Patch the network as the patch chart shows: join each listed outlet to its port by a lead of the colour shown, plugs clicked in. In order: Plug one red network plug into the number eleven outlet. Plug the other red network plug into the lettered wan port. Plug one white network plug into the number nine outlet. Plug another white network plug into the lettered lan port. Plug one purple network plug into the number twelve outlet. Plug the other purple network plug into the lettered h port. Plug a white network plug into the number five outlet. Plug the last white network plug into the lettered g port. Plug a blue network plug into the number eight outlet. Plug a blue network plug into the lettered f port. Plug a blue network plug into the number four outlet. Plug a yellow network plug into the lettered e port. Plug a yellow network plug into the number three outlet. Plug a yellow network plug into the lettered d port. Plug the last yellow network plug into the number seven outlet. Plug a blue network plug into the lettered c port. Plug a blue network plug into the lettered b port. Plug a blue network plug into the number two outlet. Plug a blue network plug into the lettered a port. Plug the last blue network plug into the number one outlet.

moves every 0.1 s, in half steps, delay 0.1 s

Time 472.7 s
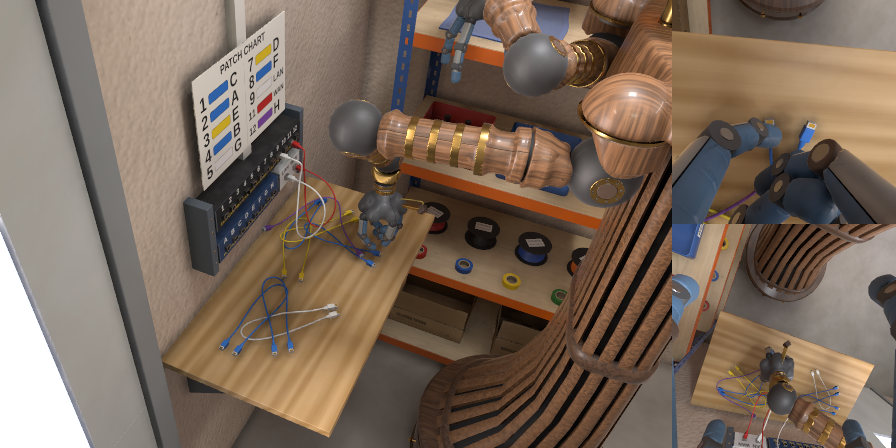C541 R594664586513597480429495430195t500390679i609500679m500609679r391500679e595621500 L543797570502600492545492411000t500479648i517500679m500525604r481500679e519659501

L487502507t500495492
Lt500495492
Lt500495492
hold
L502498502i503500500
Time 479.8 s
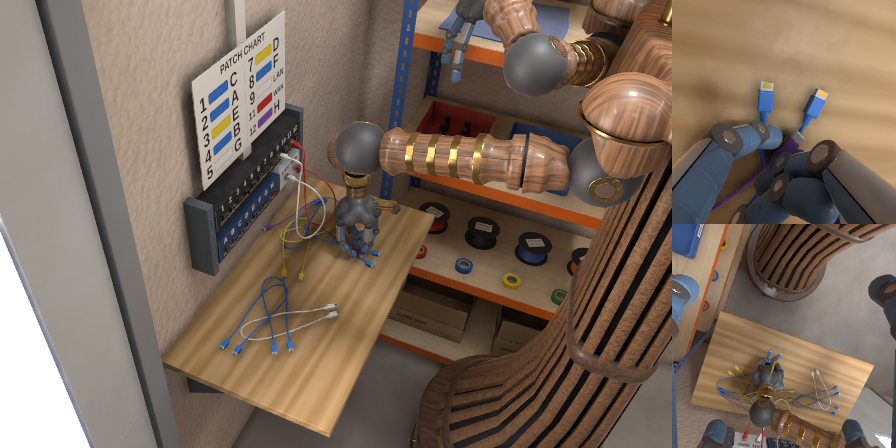C541 R595664586513597480429495430195t500390679i609500679m500609679r391500679e595621500 L531807572510597478549476416000t500479647i516500680m500524605r481500679e522674506

L504504500i497500500
Lt500495492i495500500
Li495501499
L502500498t500495494i496501500
L504496498t500495495i502500502
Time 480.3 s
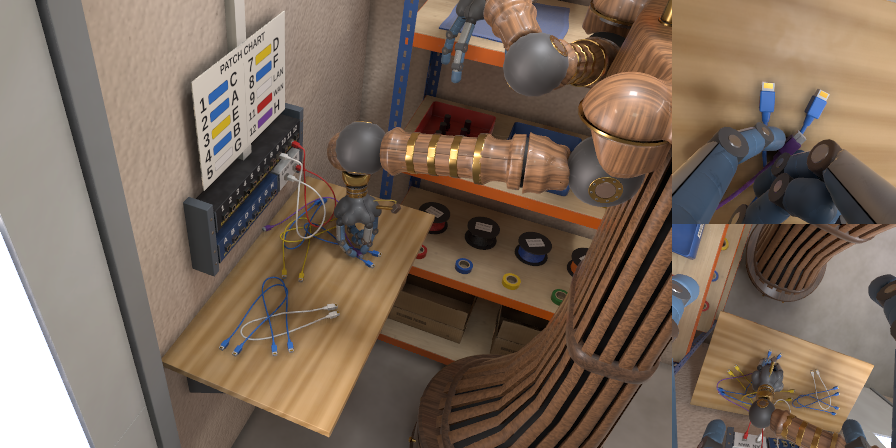C541 R595664586513597479429495430195t500390679i609500679m500609679r391500679e595621500 L532807573510597478549476416000t500479645i512501680m500524604r480500679e523674507

L508490499t500495495i507499504r502501500
L512482501t500495496i511499504
L514478505t500495496i506499501r501500500
L514480505t500495495i507500501
L512484505t500495492i505500500
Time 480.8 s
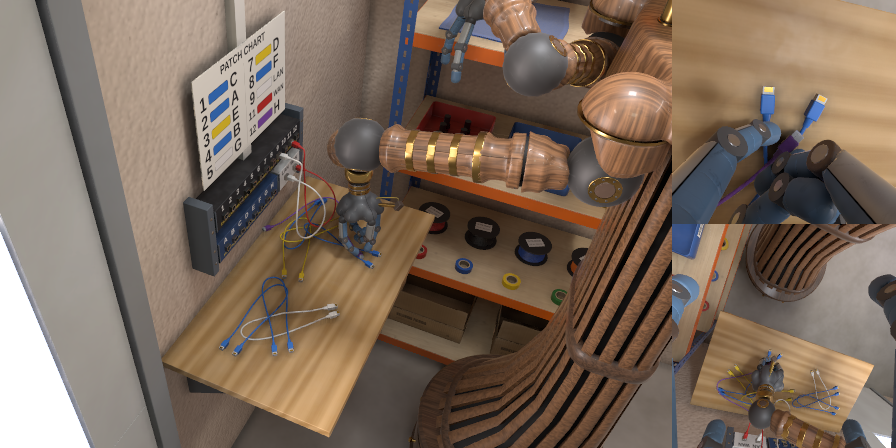C541 R595664586513597479429495430195t500390679i609500679m500609679r391500679e595621500 L533804573510597478549476416000t500479648i519500683m500524605r481501679e522671506

L510488505i504500500
L508494503t500495492i502500499
Li500500498
Li499500498
Li497500497
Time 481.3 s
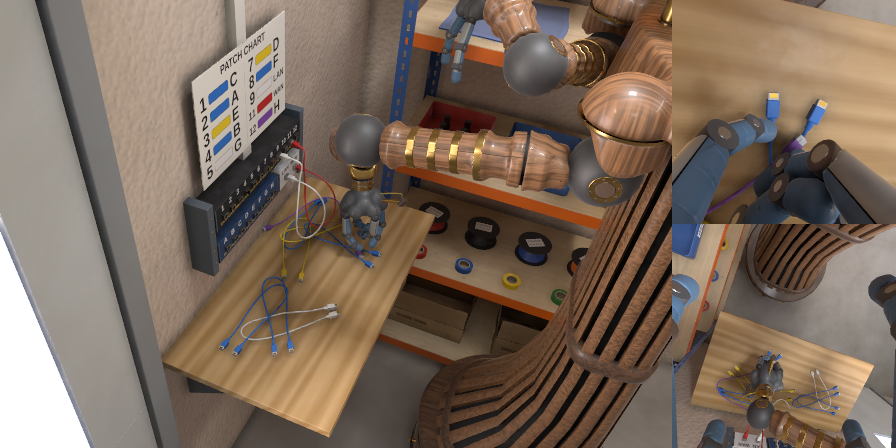C541 R595664586513597479429495430195t500390679i609500679m500609679r391500679e595621500 L535802574510597478549476417000t500479646i523500682m500524604r481500679e522670507

Lt500495495
Li498500498
Lt500495496
Lt500495496
Lt500495495
Lt500494491
Lt500495492
Lt500495492
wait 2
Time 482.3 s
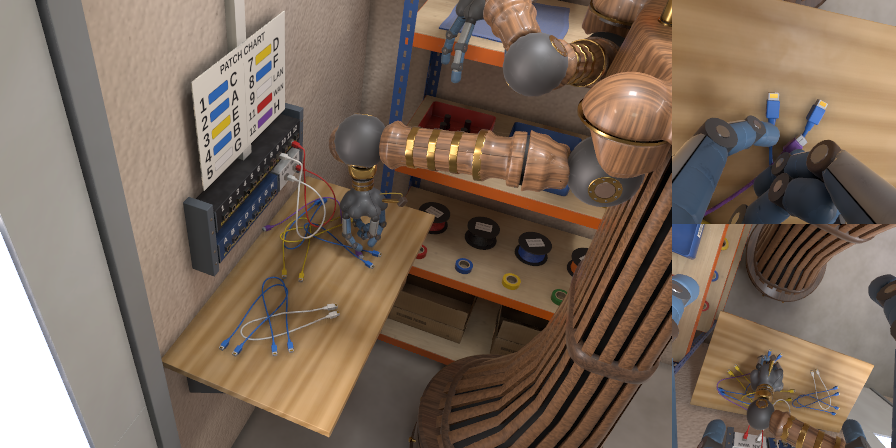C541 R595664586513597479429495430195t500390679i609500679m500609679r391500679e595621500 L535802574510597478549476416000t500479646i520500679m500524605r481500679e522670507

L498500496502500500500t500495494
L492502495502502502500t500495495
L487506493502504502500t500495495
L487510491502504500500t500495496
L487514491502504500500t500495495
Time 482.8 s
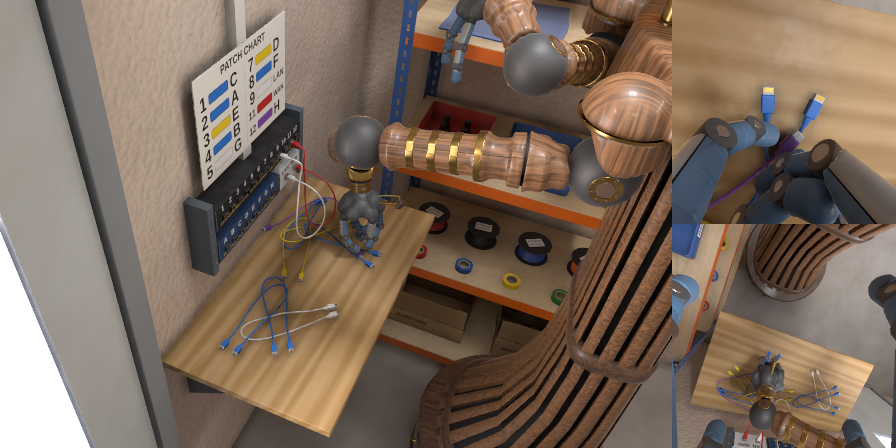C541 R595664586513597479429495430195t500390679i609500679m500609679r391500679e595621500 L533803572509597479548477415000t500479648i520500679m500524605r481500679e521670506

L489514493502504502500t500495492
L496510496
L500508500t500495492
hold
hold
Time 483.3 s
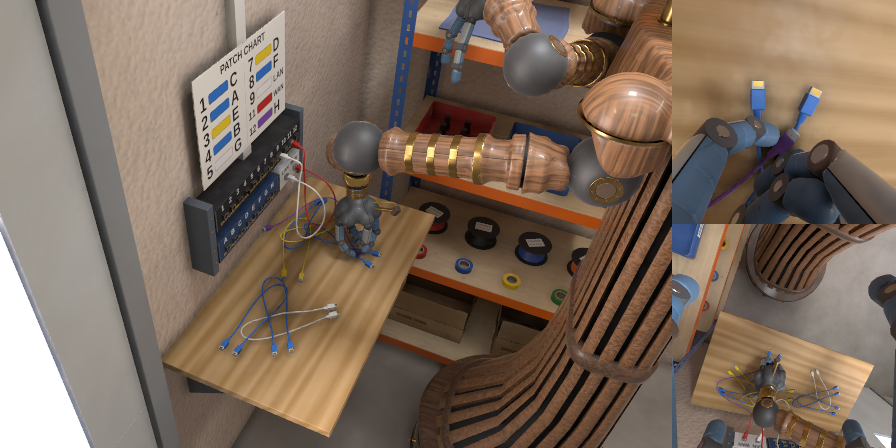C541 R595664586513597479429495430195t500390679i609500679m500609679r391500679e595621500 L531807571509598480546478414000t500479646i520500679m500524604r481500679e521672504

hold
Lt500495495
L504500500t500495495
L504502500500502500500t500495496
L502504502t500495495
L502502502500502500500t500495492
hold
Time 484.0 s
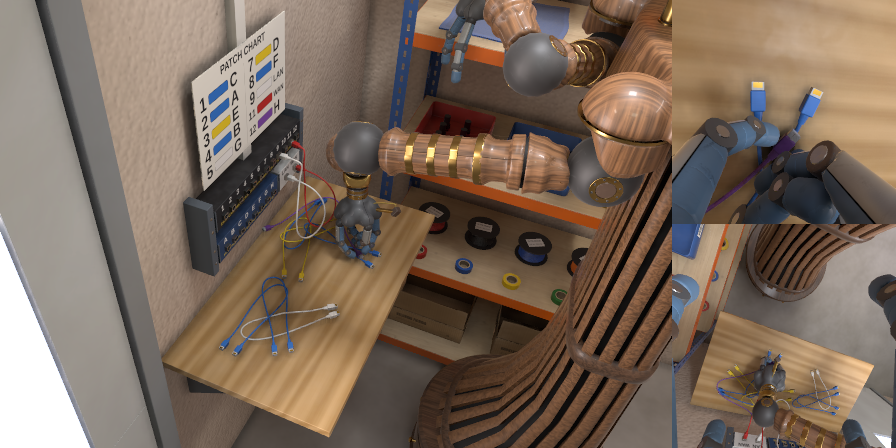C541 R595664586513597479429495430195t500390679i609500679m500609679r391500679e595621500 L531807571508598480545478414000t500479648i520500679m500524605r481500679e522673505

L504500500t500495492
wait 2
Lt500495495
Li492500499r508500499
Lt500495495
Lt500495495i492500499r508500499
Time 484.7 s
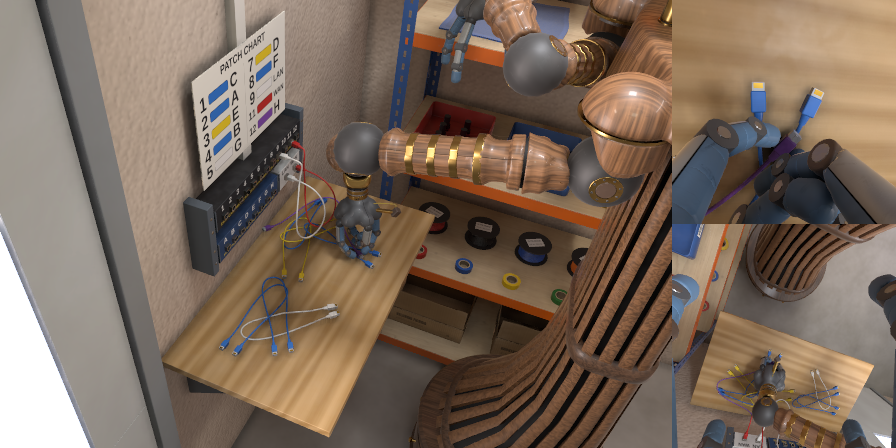C541 R595664586513597479429495430195t500390679i609500679m500609679r391500679e595621500 L531808571508598480545478413000t500479647i517500679m500525604r484500679e522673505

Li492500499r508500499
Lt500495492
Li492501499r508500499
Lt500495492r509500497
Li491500497r513499494
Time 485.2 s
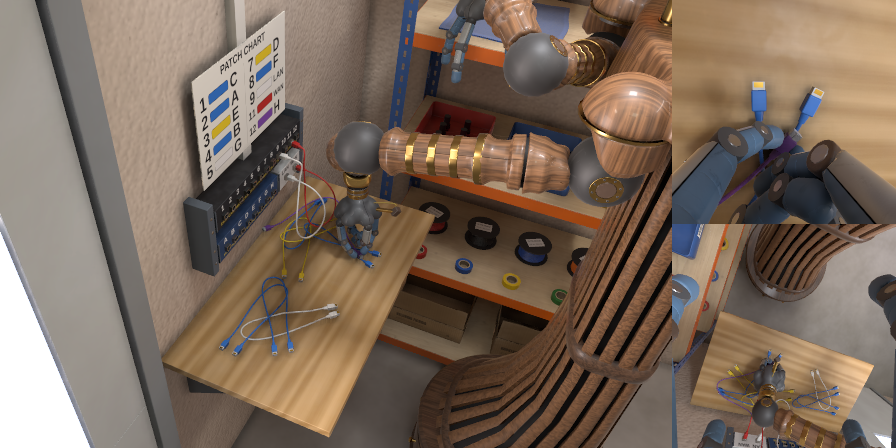C541 R595664586513597479429495430195t500390679i609500679m500609679r391500679e595621500 L531807571508598480545479413000t500479646i514500681m500524605r486500682e522673505

Li486500494r515499492
Lt500495495i484499491
hold
hold
L502500498t500495496i495499497r504500497
L502494498t500495495i495499496r504499497
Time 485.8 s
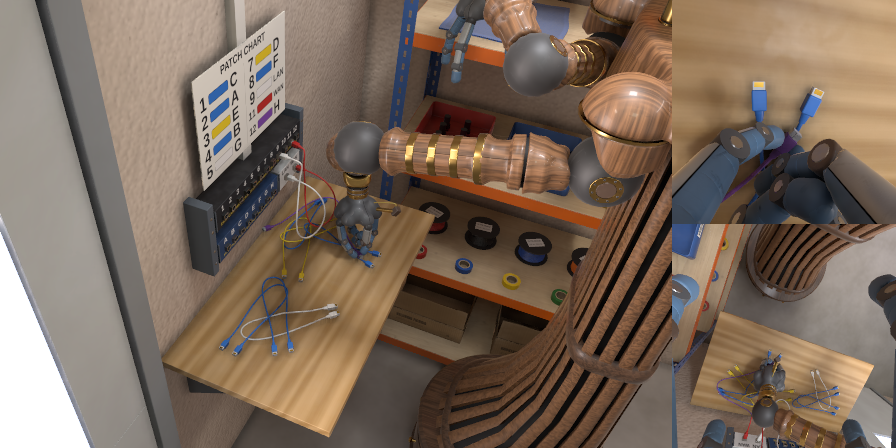C541 R595664586513597479429495430195t500390679i609500679m500609679r391500679e595621500 L531807571508598480545479413000t500479647i514500681m500524605r486500682e522673505

L502484500t500495492i494500496
L502472500t500495492i491500495r508500495
L502466500t500495492i488501493
L504466498i485501491
L504472498
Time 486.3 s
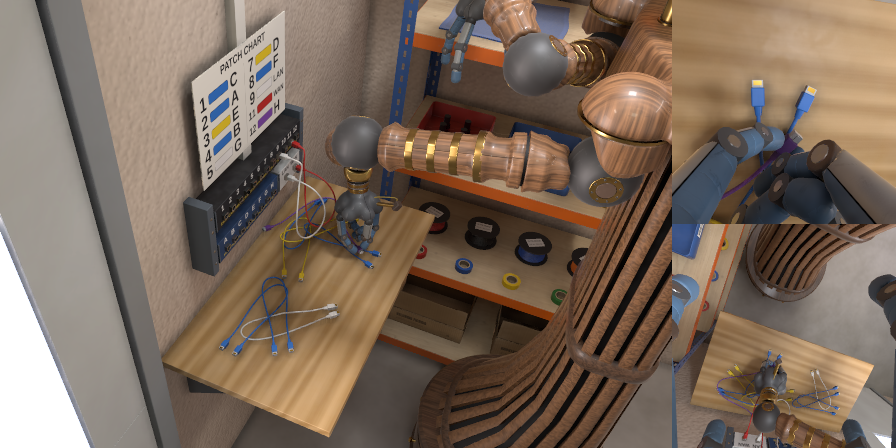C541 R595664586513597479429495430195t500390679i609500679m500609679r391500679e595621500 L531801571508598480545479413000t500479646i512500680m500524604r484500681e520669503

L502480500
L502490500500500500500
hold
hold
L504490500502498500500
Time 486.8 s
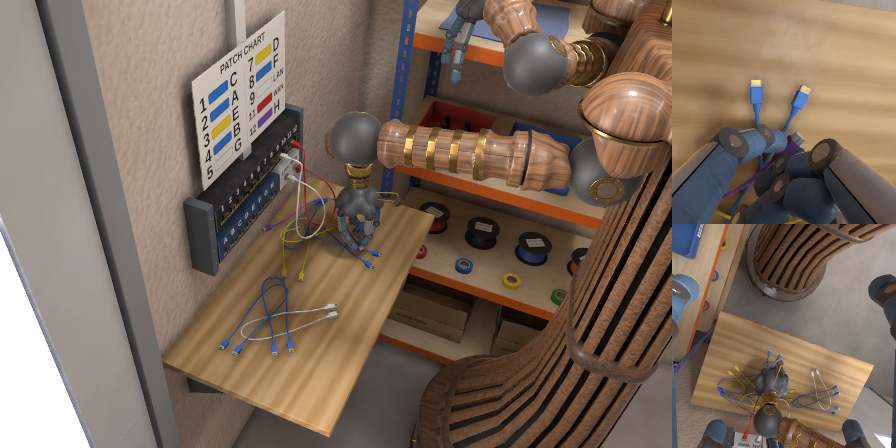C541 R595664586513597479429495430195t500390679i609500679m500609679r391500679e595621500 L531798571508598480545479413000t500479646i510500678m500525604r482500682e520666502

L508482497504494498500
L510470495506488497500
L511462493508484495500
L515452491509482493500
L519446488511480493500
